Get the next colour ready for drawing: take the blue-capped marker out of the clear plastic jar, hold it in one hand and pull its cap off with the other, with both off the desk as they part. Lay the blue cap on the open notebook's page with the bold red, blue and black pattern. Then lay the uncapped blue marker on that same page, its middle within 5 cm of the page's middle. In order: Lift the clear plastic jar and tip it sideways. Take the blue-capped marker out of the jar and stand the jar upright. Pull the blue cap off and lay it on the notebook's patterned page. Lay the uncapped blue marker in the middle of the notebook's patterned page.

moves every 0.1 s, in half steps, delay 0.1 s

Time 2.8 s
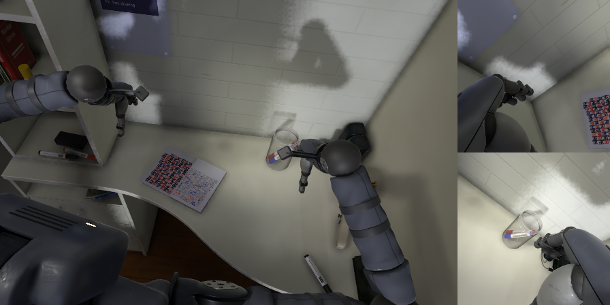C552 R564660361500600500508500600096t515488623i521606624m504606625r487607622l472604602e592648272 L446652393500600500492500400096t515512623i521394624m504394625r487393622l472396602e367626355

hold
Rt500499499i500502499
Rt500492497i500509496m500505498r500503499
Rt499485492i500518490m500514492r500509495l499505497
Rt500480488i500521486m500516489r500516490l499511492
Rt501483487i500516488m500515488r500517488l498518484
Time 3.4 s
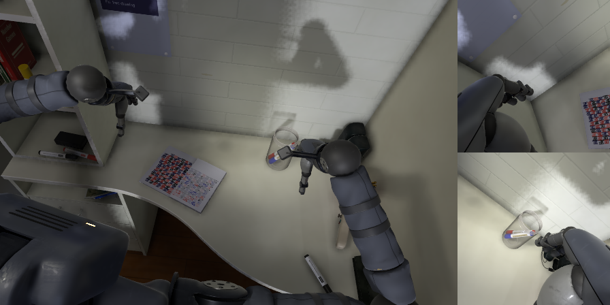C552 R564660361500600500508500600096t515481620i521612622m504612623r487610620l472605602e592648272 L446652393500600500492500400096t515512623i521394624m504394625r487393622l472396602e367626355

Rt499491492i500509490m500509492r500511491l499513488
Rt500496495i500505494m500508494r500507494
Rr500505495l499504495
Rm500503498
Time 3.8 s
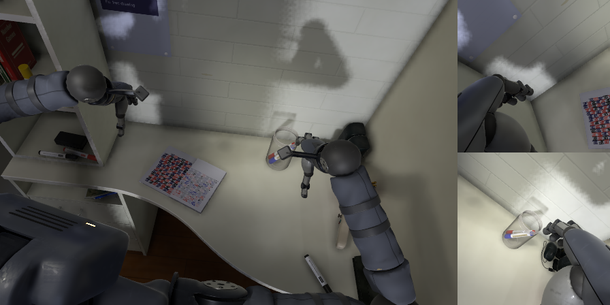C552 R564660361500600500508500600096t515464607i521629608m504629610r487628607l470622587e592648272 L446652393500600500492500400096t515512623i521394624m504394625r487393622l472396602e367626355

hold
Rt500500499r500501499 Li501500500r500511501l500502501
Li502500500m501500500r500542494l502524507
Li502500500m502500500r502563467l506554496
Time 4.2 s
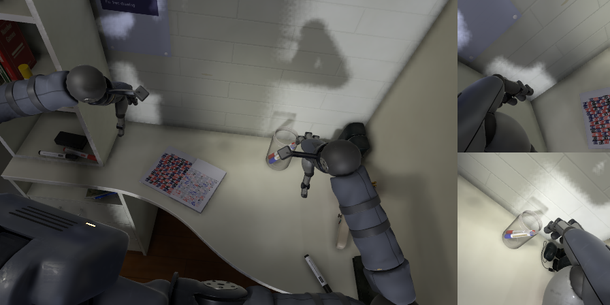C552 R564660361500600500508500600096t515464607i521630607m504630608r487630604l469624585e592648272 L446652393500600500492500400096t515512623i521394624m504394625r488396622l472396603e367626355

Lr503551448l507561468
Lr502523457l505538455
Ll501510466
Ll500499484
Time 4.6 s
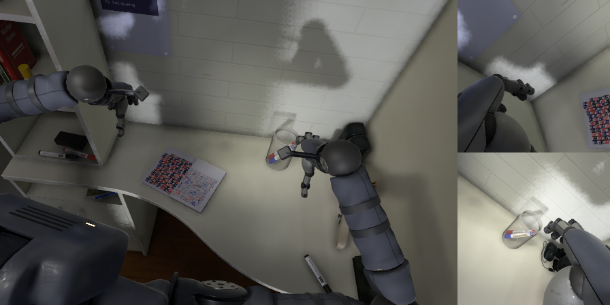C552 R564660361500600500508500600096t515464606i521630607m504630608r487631604l469624585e592648272 L446652393500600500492500400096t515512623i523394624m506394625r490461572l479462570e367626355

Rt500501501i500499501m500498501r500499501l501499501 Lr500500498
R501506503503504502500t500504505i500495504m500494504r500495505l502495506 Lr500499496l501500496
R503514509507508507500t500504505m500495505 Lr500500498
R508526517511514512500i500495504m500495504r500495504 L500500500r500500498
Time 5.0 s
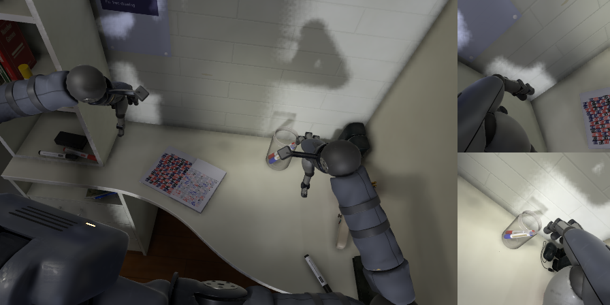C552 R564660362500600501509499600096t515465607i521628608m504628610r487629606l471621588e592650273 L446652393500600500492500400096t515512623i523394624m506394625r490460569l479461561e367626355

R512532522514520516500t500503503i500496504m500496504r500495504 Lr500500499
R511538524517524518500t500503502m500497502
R510540525519526519500i500501500m500499500
R510540525519526519500t500504502i500497501m500498501
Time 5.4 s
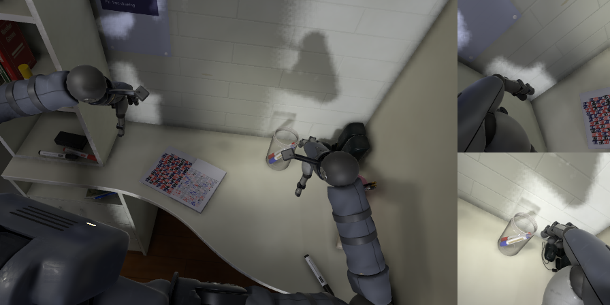C552 R565666366489599512523491597096t515470613i521623613m504623615r487623611l471619591e589668276 L446652393500600500492500400096t515512623i523394624m506394625r490460567l479461559e367626355

R510540525518524516500t500502501i500499501m500500501
R510540525518524516500t500502501i500496502m500499501
R510540525519524519500t500499499i500501500m500501500
R510542525519524519500i500501500
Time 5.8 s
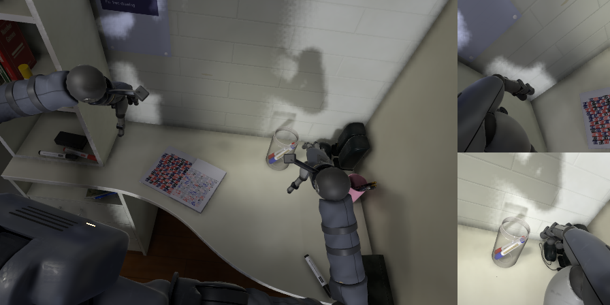C552 R567675373479594528542483589096t515473614i521621615m504622616r487622612l471619591e583683275 L446652393500600500492500400096t515512623i523394624m506394625r490460567l479461559e367626355

R510542525519526519500
R510540525519526519500
R510542525519524519500i500499500
R507542526520524518500t501500500
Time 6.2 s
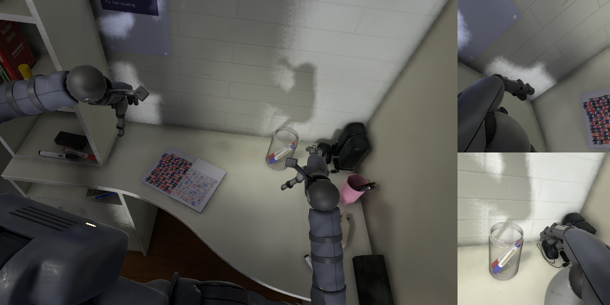C552 R569684379472585545561479577096t514472614i521622614m504622616r487622612l471619591e574697274 L446652393500600500492500400096t515512623i523394624m506394625r490460567l479461559e367626355

R507542526519526519500
R509542527519526519500
R509542527519526519500
R507542526519524519500
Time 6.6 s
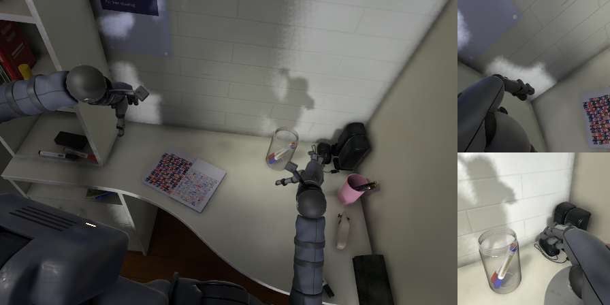C552 R571693386471572563579480559096t515473614i521621614m504622616r487622612l471619591e559712275 L446652393500600500492500400096t515512623i523394624m506394625r490460567l479461559e367626355

R507542526519524519500
R509542527517526518500
R507542526517526518500
R507542526520526518500
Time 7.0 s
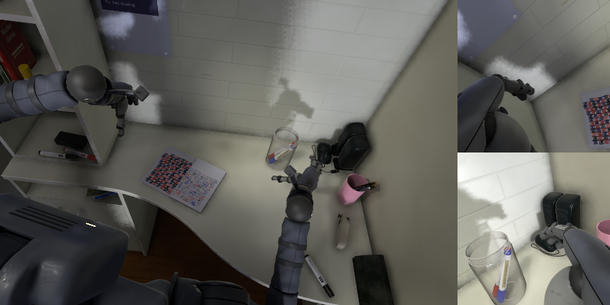C552 R573702392475559577590486541096t515473614i521621614m504622616r487622612l471619591e544721278 L446652393500600500492500400096t515512623i523394624m506394625r490460567l479461559e367626355

R507542526520526518500
R507542526517524518500e434518524
R505540525517522518500e452510519
R503532521515518514500e464508515
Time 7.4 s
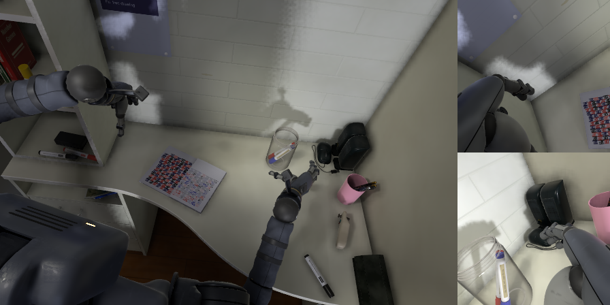C552 R575710399483544588597494522096t515473614i521621614m504622616r487622612l471619591e529725283 L445652393500600500492500400096t515512623i523394624m506394625r490460567l479461559e367626355

R502522516510514511500e474506514
R502512508506508506500e485502509
Re493500503
hold
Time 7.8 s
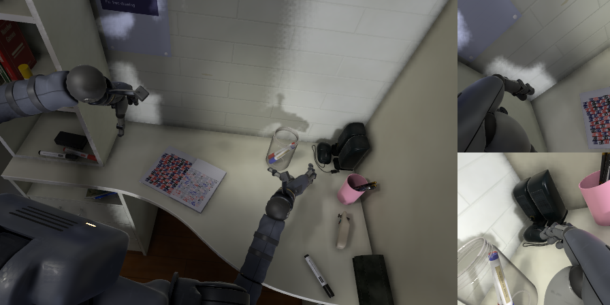C552 R575714402487537592599500514096t515473614i521621614m504622616r487622612l471619591e526725285 L446652393500600500492500400096t515512623i523394624m506394625r490460567l479461559e367626355

hold
R499500502
R496506517e509496508
R495510533t500501501m500499500r500498502l500498502e520492518
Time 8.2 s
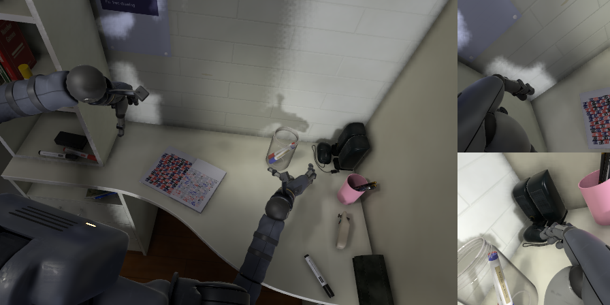C552 R575714402487537592599500514096t515473614i521621614m504622616r487622612l471619591e526726285 L446652393500600500492500400096t515512623i523394624m506394625r490460567l479461559e367626355

R496514550t501504502i500498501m500497501e526488529
R493518562500502500500t500502502i500498502m500497502r500498501e517486544
R491518568t500503501i500498501m500498500e507486552
R491514566t500501501i500498502m500497502r500497502l500497502e510484551
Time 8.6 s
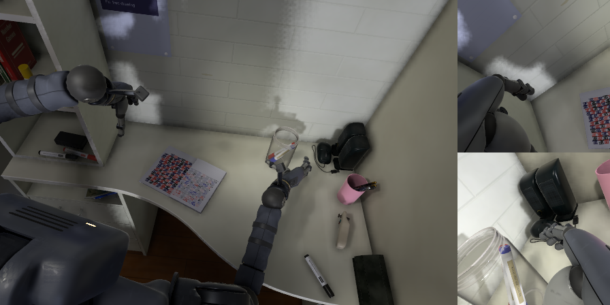C552 R574718414488537592599500513096t515475616i521620616m504620617r487620614l471617593e530723291 L446652393500600500492500400096t515512623i523394624m506394625r490460567l479461559e367626355

R492510552i500499501m500500501e508484543
R495506540t500503502i500497502m500499501
R497502527t500501501i500498501m500501500
R497500515t500503501i500496502m500498501
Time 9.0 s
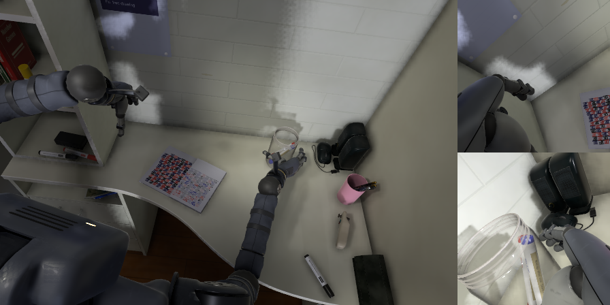C552 R573720424488537592599500513096t515477617i521617617m504618618r487617616l471614595e530720301 L446652393500600500492500400096t515512623i523394624m506394625r490460567l479461559e367626355

Rt500499499i501500500
Rt500499500
Rt500501501i500497502m500496503r500495503l500497503
Rt500504502m500495503l500496504
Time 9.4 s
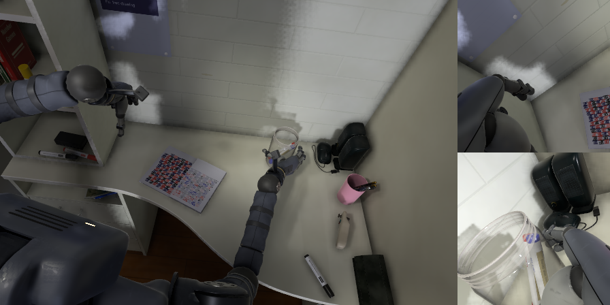C552 R572720425488537592599500513096t515478618i521616618m504616619r488616616l471613595e530719303 L446652393500600500492500400096t515512623i523394624m506394625r490460567l479461559e367626355

Rt500504502i500495503m500495503r500495503
Rt500503502i500495503m500495503r500495503l501495504
Ri500496503m500496503r500495503l501494504
Rt500502502i500495503m500495503r500495502l500492505
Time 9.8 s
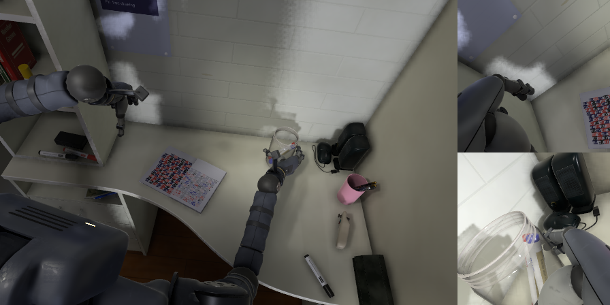C552 R572720425488537592599500513096t515482620i521610622m504610624r488609621l472607600e530719303 L446652393500600500492500400096t515512623i523394624m506394625r490460567l479461559e367626355

Rt500505503i500494503m500495502r500494501
Rt500506503i500493503m500494501r500495500l500497502
Rt500508503m500495500r500495500
Rt500502501i500501500m500496500r500495500
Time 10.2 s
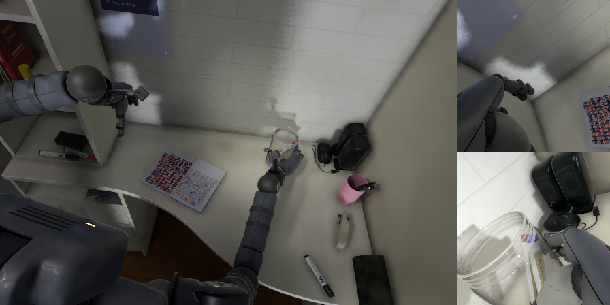C552 R572720425488537592599500513096t515485622i521605625m504604626r488603621l472602604e530719303 L446652393500600500492500400096t515512623i523394624m506394625r490460567l479461559e367626355

Rm500496500r500495500l500497502
Rm500495500r500495500
Rm500495500r500495500l500497502
Rm500495500r500499500
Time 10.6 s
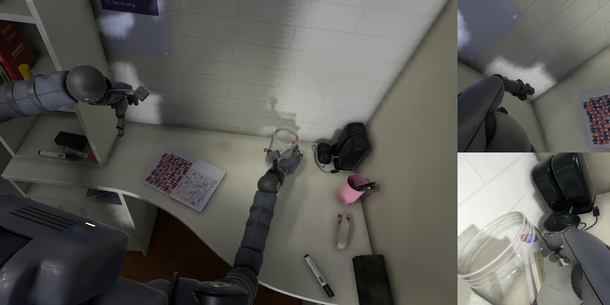C552 R572720425488537592599500513096t515485622i521606624m504598625r488597621l472599605e530719303 L446652393500600500492500400096t515512623i523394624m506394625r490460567l479461559e367626355

Rt500503501i500499500m500501500l501498501
Rt500509503i500497501m500499500r500499500
Rt500514504i500494502m500498500r500498500
Rt500518504i500493502m500496500
Rt500516504
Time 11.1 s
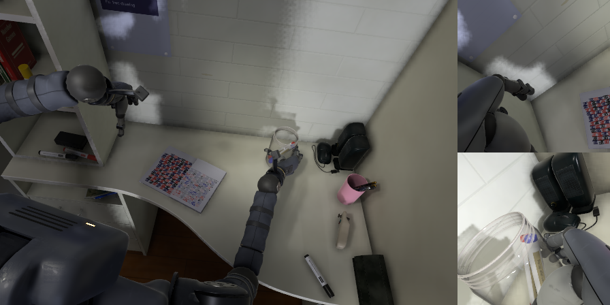C552 R572720425488537592599500513096t515488623i521604625m504597625r488597621l473597606e530719303 L446652393500600500492500400096t515512623i523394624m506394625r490460567l479461559e367626355

Rt500513503m500495500r500497501
Ri500494502m500494500r500495501
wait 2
R498488499498500499500 L507510500500502500500t500495501i501508501m500505500
R495476497499500494500 L514520500
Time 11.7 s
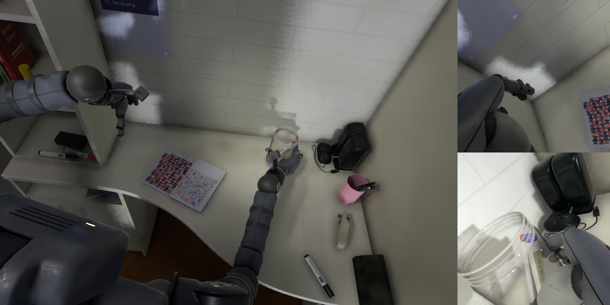C552 R572719425488538592599500513095t515491624i521603625m504597625r488596622l473597606e530719303 L446653393500600500492500400096t515511623i523397625m506395625r490460567l479461559e367627355

R489468488500502488500e502504489 L522526500500504500500t500495501i500507501m500505500
R480468480499506480500e500508481 L524530499499506497500t500493500i500505500m500505500
R472472473499508473500t499513503i500491502m500492500l500498501e495512475 L530536498499506497500i500505500m500505500
R466476468498508466500e492512468 L532540499499506497500t500495500i500504500m500505500
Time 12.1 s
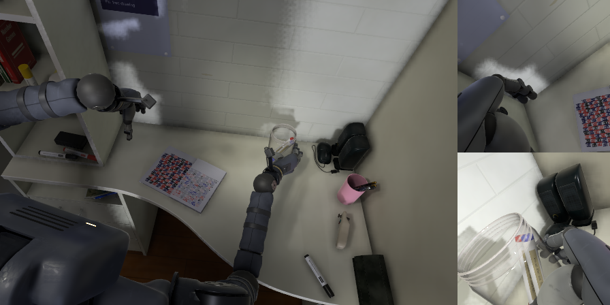C552 R570713422495540592599489510093t515491624i521602625m504596625r487595622l473597606e530720301 L451658393501600500489500401085t515504624i524405626m506401625r490460567l479461559e369629356

R464482464498508463500e494512465 L536546500499508497500t500494500i500504500m500505500
R465484465498508463500t499515503i500496501e501510465 L538548501501508498500t500494500i500504500m500505500
R465488465497508465500e496510469 L539550499501508498500t500494500i500504500m501505500
R464490464495510463500e491510470 L540548500499508497500t500494500i500504500m501505500
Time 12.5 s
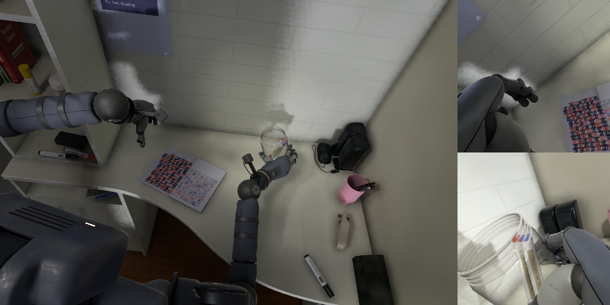C552 R562709414514540591591460504092t515492624i521600626m504596625r487595622l473595607e529723292 L460670393502600500482500402071t515496624i524411626m506408625r490460567l479461559e374635359

R462492466495510463500e497508472 L538550501498508499500t500494500i500504500m500505500
R462492466495508463500e510504473 L539550499499508497500t500495500i500504500m500505500
R465492465493508462500e510502473 L540550500499508497500t500495500i500505500m500505500
R465492465492508464500e500504474 L540550500499508497500t500495500i500505500m500505500
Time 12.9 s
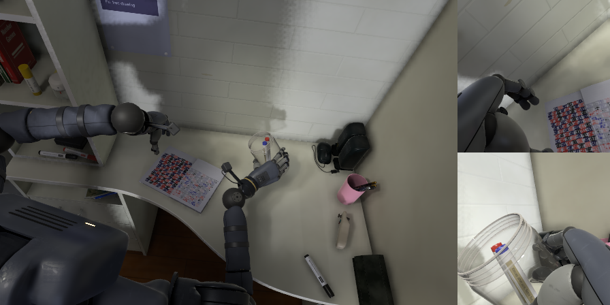C552 R555708406531538587577436500092t514492624i521600626m504596625r487595622l473595607e529725286 L468681394504600498477499403059t515489624i524416626m506414625r490460567l479461559e380641361

R465492465492508464500e496504476 L539548499501508498500i500505500m500505500
R464494464491508463500e496504476 L538548501501508498500t500496500i500505500m500505500
R465496465488508464500t500512503i500495501e499504476 L539548499499508497500t500496500i500505500m500505500
R465498465486506467500e499502476 L539550499499508497500t500496500i500505500m500505500
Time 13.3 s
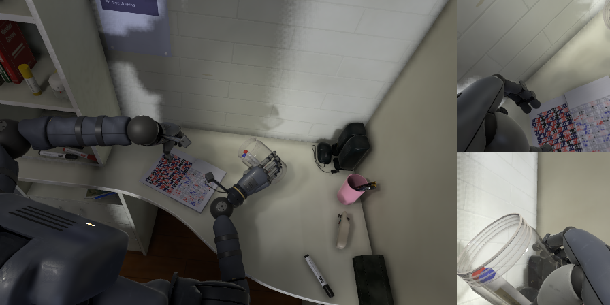C552 R548706399545534583559420501092t514492624i521600626m504596625r487595622l473595607e529725282 L476690394505600498471500404049t515485624i524422626m506420625r490460567l479461559e385645362

R465502465483506467500 L539550499499508497500t500496500i500505500m500505500
R465504465480506468500 L538548501499508497500t500497500i500505500m500505500
R464502467479504470500 L538548501499508497500t500496500i500506500m500505500
R466500468479504470500 L538548501501508498500i500506500m500505500
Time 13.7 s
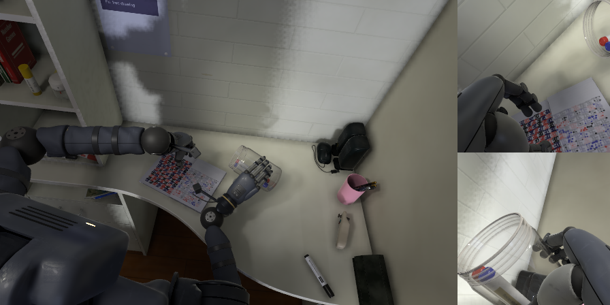C552 R540707390557532576536407512093t515490624i521599626m504596625r487595622l473595607e528726274 L485702394506600497465499406037t515480624i524429626m506427625r490460567l479461559e392653363

R467498467477506469500 L534544498501508498500t500496500i500506500m500505500
R467496467476508470500 L530536498499506497500t500496500i500506500m500505500
R467494469477508473500 L524530499499504497500t500496500i500506500m500505500
R470494473480506475500 L519524500501504498500t500496500i500506500m500505500
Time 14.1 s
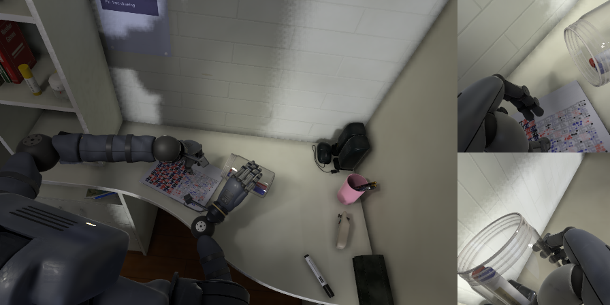C552 R534706383568530567516405527093t515490624i521599626m504596625r487595622l473595607e526726269 L492710394507600496460499408026t515476624i524437626m506433625r490460567l479461559e398659362

R476494478484504480500 L514518500t500496500i500506500m500505500e513506499
R484496485489504488500 L512512500501502498500t500496500i500506500m500505500e507500500
R493498493494502494500t498513503i500497501 L506506502t500496500m500505500
R497500498 Lt500495500m500505500
